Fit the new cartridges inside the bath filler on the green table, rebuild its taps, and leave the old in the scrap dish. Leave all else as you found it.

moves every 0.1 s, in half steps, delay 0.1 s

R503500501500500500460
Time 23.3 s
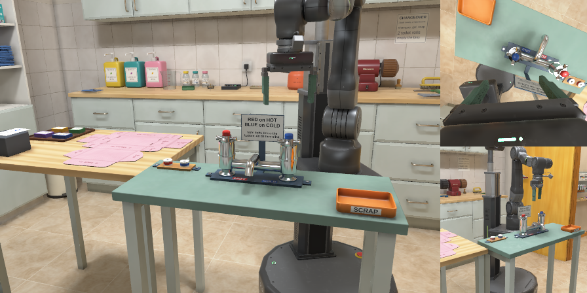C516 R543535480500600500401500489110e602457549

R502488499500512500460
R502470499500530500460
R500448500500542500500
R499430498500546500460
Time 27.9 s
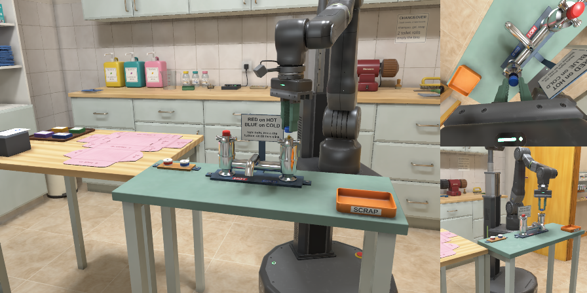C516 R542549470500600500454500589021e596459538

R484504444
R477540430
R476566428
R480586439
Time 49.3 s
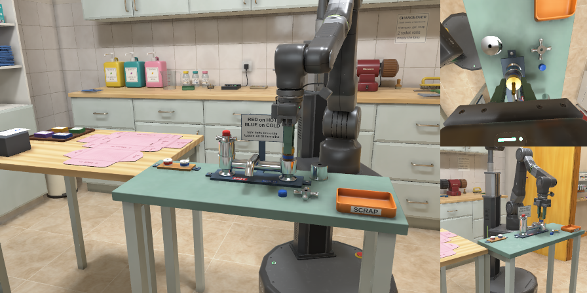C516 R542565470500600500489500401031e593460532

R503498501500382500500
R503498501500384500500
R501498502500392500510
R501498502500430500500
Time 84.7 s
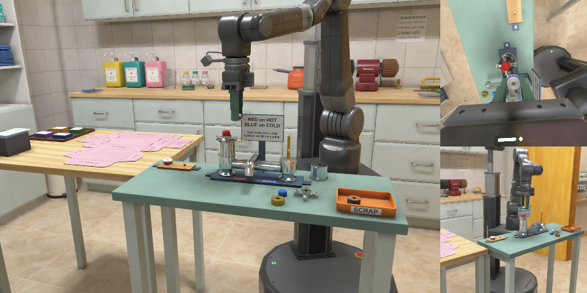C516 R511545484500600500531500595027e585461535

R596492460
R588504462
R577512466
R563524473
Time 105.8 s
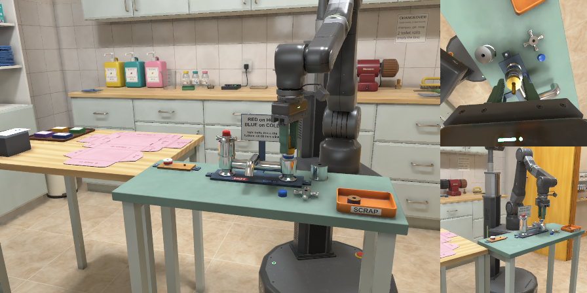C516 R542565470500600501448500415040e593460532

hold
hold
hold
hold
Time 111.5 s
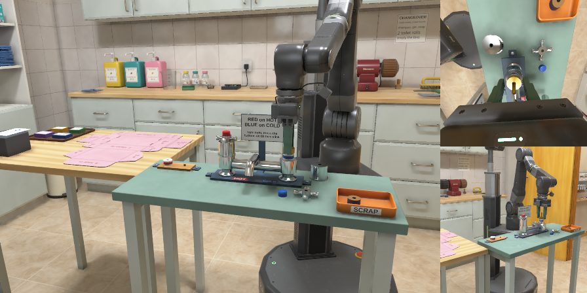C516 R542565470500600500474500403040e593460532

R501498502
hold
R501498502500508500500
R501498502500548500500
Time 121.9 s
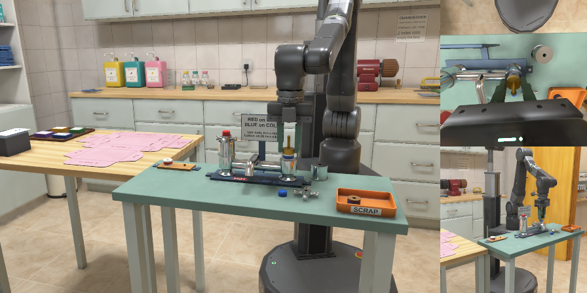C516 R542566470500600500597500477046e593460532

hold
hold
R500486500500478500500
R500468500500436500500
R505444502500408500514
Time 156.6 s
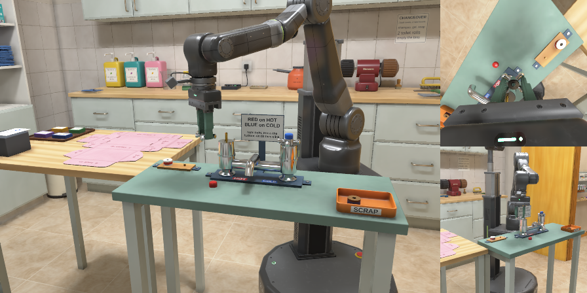C516 R485560481501600500454500589031e565470523

R454588497
R463582498
R478568499
R489556500
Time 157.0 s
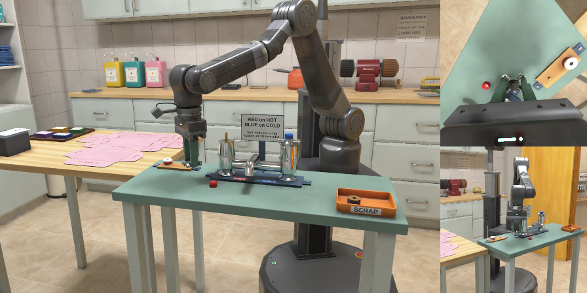C516 R476580481501600500454500589031e551481516

R496540501
R501526502500500500524
R503510501
hold
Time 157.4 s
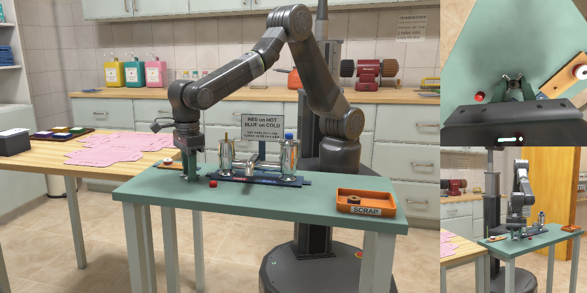C516 R475586481500600500454500589031e549483515

hold
hold
hold
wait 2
R503478501
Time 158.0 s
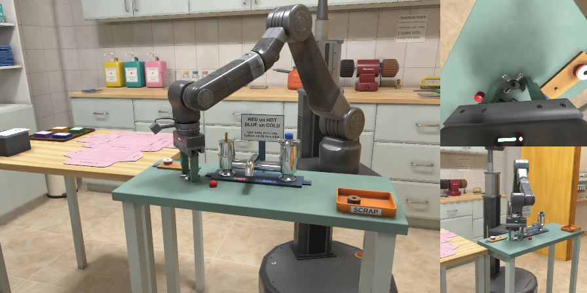C516 R475586480500600500454500589055e549483515

R504456501500500500505
R518434502
R537420504
R558412507
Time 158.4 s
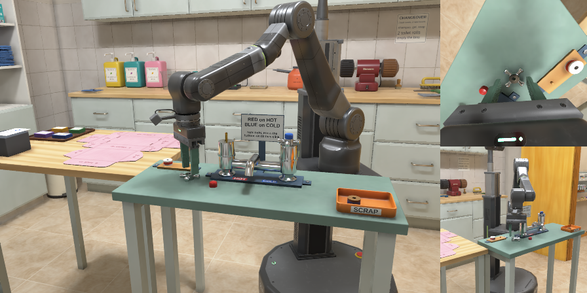C516 R477576481500600500454500589055e555478518

R571412509
R575416509
R577428507500500500500
R568460506
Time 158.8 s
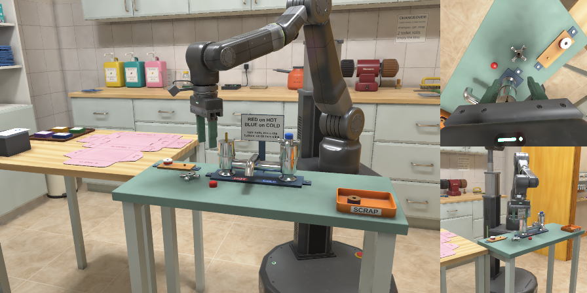C516 R490560482500600500454500589060e566470524

R553496505
R529530504
R511548502
R504544501
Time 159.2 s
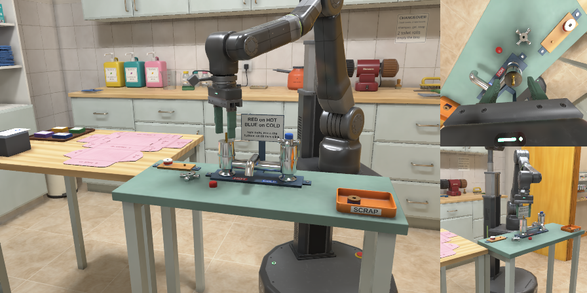C516 R501559483500600500454500589060e574466527

R503528501500500500473
R503512501
R500506500
hold
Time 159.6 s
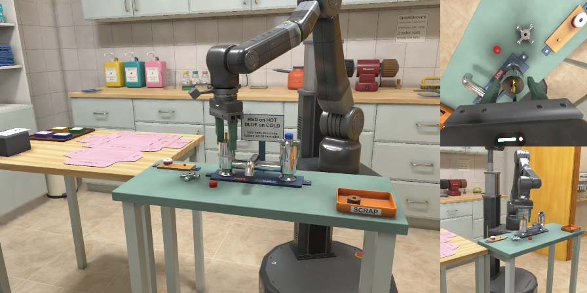C516 R501565483500600500454500589046e573466526

hold
hold
hold
R503480501
R503458501
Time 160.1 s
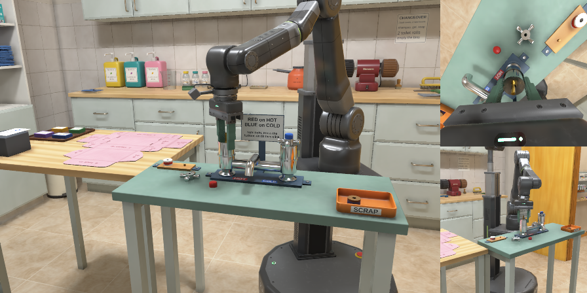C516 R501564483500600500454500589043e573466527

R503428501
R500410500
R499412496
R493432492
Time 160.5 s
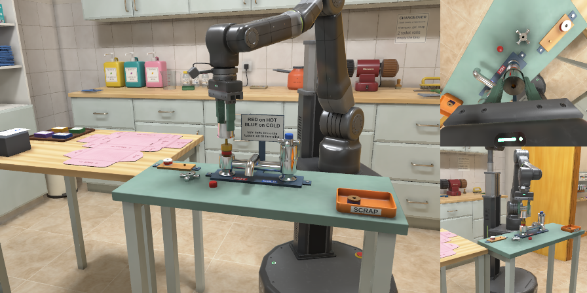C516 R501547483500600500454500589043e577464530

R479476476
R462516458
R451550445
R450568442
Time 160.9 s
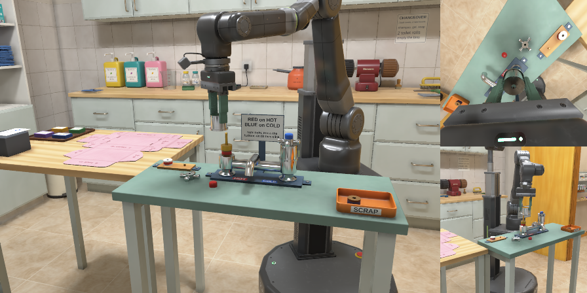C516 R493548475501600500454500589043e569469523

R451582445
R455586452
R463586460
R471582466
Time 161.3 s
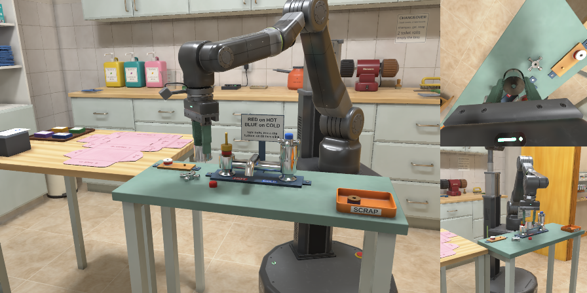C516 R483567464501600501454500589043e558479511

R482570479
R490558489
R497540497
R500526500498500501517
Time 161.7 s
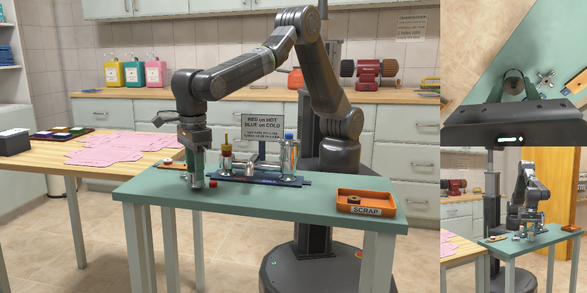C516 R480579460500600500454500589043e553485507

R503512501
hold
hold
hold
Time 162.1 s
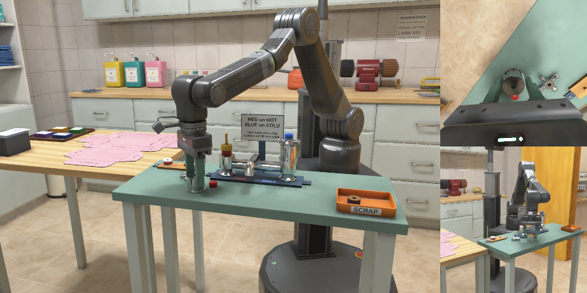C516 R480582460500600500454500589060e552486506

hold
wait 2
R501478502500542500500
R501456504500584500500
R507430508501602502500
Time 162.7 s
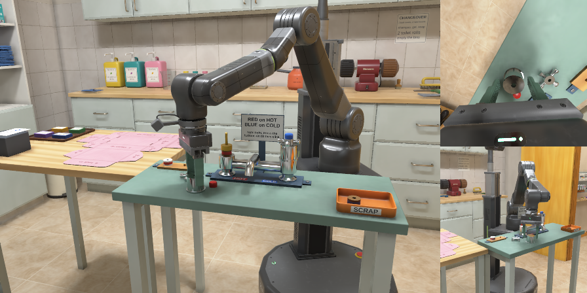C516 R480578460500600500482500598060e553484507

R514412514500602500486
R526402527500604500500
R538406542500604500500
R549416555500604500500
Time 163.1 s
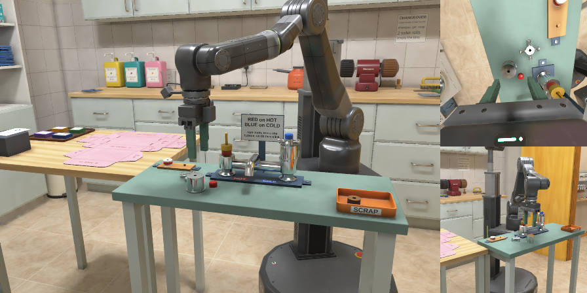C516 R485559466499600500555500584054e561476514

R556428561500602500500
R559456564499602498500
R556486561499604498500
R543528549502604499500
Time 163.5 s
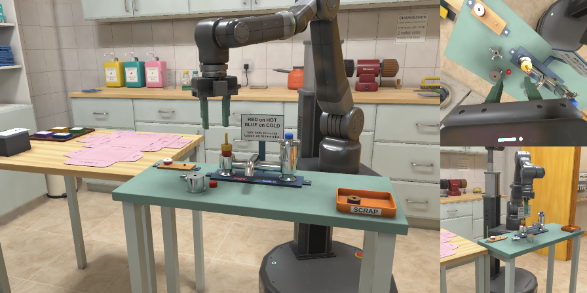C516 R497549478500600499597500523046e573466526

R530558532502604499500
R516568516502604499500
R509558507500596500500
R505542502500560500500
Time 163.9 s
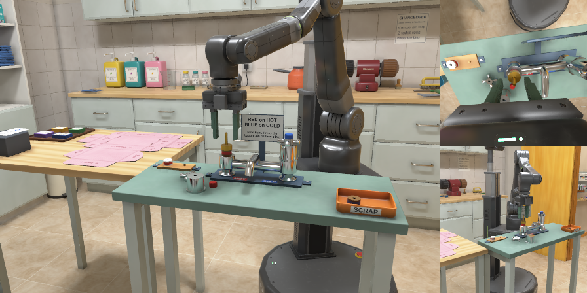C516 R501562483500600500587500451046e573466527

R503524501500522500473
R502512499
R502504499
hold
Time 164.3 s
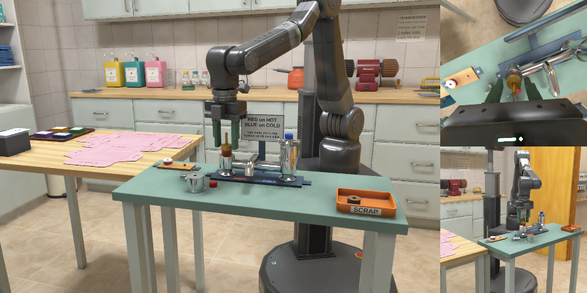C516 R501565483500600500582500443040e572467526

R501500502
hold
hold
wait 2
R501500502500454500500
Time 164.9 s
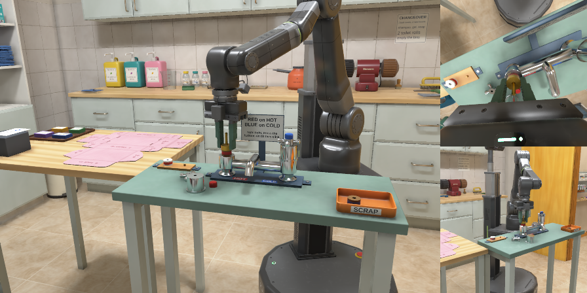C516 R501565483500600500582500443029e572467526

R501498502498408501500
R501498502498388501500
R501498502498386501500
R501498502500386500500
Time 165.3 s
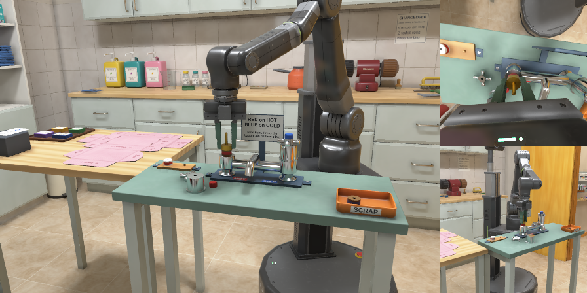C516 R501565483500600500599500512029e573467526

R501498502500386500500
R501498502500386500500
R501498502500384500500
R501498502500384500500
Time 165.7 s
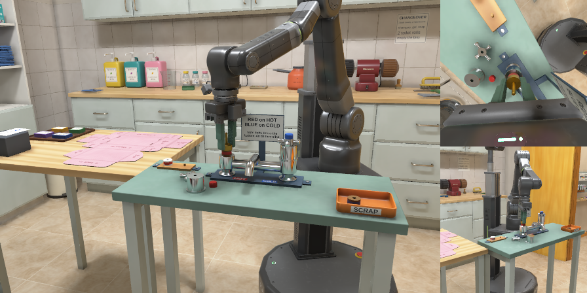C516 R501565483500600500558500582029e573466526

R501498502500386500500
R501498502500386500500
R501498502500386500500
R501498502500386500500
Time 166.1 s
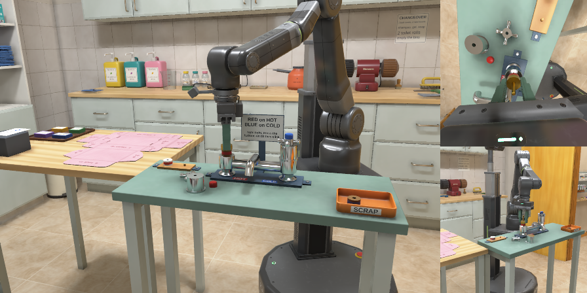C516 R501565483500600500479500598029e573466526

R501498502500384500500
R501498502500384500500
R501498502500386500500
R501498502500386500500
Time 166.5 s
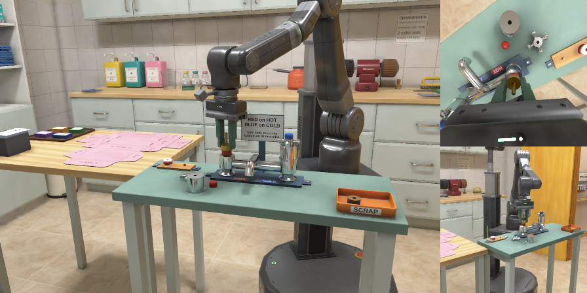C516 R501565483500600500413500550029e573466526

R501498502500386500500
R501498502500386500500
R501498502500384500500
R501498502500384500500
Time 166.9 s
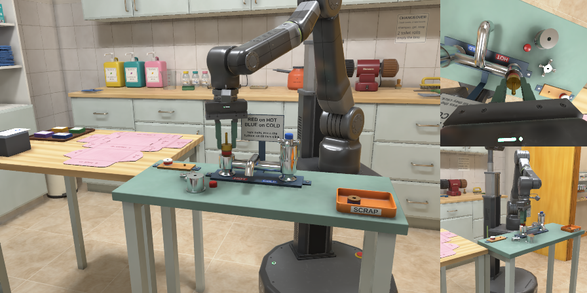C516 R501565483500600500402500480029e573466526

R501498502500386500500
R501498502500386500500
R501498502500386500500
R501498502500384500500
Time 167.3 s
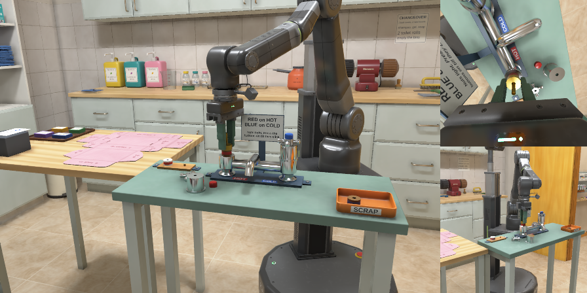C516 R501565483500600500458500409029e573466526

R501498502500384500500
R501498502500386500500
R501498502500394500511
R501498502500432500500
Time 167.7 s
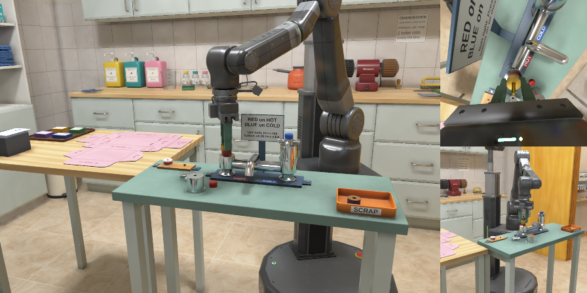C516 R501565483500600500529500404029e573466526

R501498502500472500500
hold
hold
hold
R503498501500548500500
